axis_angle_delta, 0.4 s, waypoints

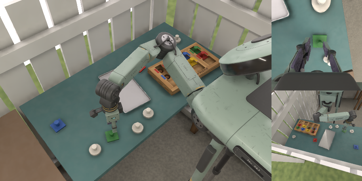R 475 317 74, 0 0 -100, -94 34 0, 36. Base. Camera -24 569 996, 50 -38 -78, -61 -80 0

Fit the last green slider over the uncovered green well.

position: -0.6 1.8 -0.1; rotation: 0.31 -0.36 -0.88 0.8
base: 0.0 0.0 0.0
